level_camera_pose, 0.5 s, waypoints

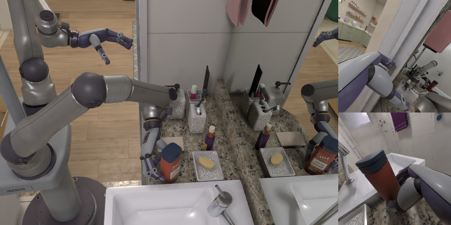R 37 830 545, 62 58 -53, -65 1 -76, 51, tips 16 19 137, 26 87 138, 5 86 138, -11 28 78. L -157 621 920, 80 36 -48, -56 14 -82, 106, tips 17 12 136, 28 -115 137, 5 -116 138, -18 -116 134. Camera 883, 3 71 70, 100 -5 0
R509708386562558447435501424051t500500500i500500500m500500500r500500500 L461655480580536452444514418106t500500500i500500500m500500500r500500500

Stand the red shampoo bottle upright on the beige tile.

R510704389562558447435501424038t502526494i499486498m500485496r500500493
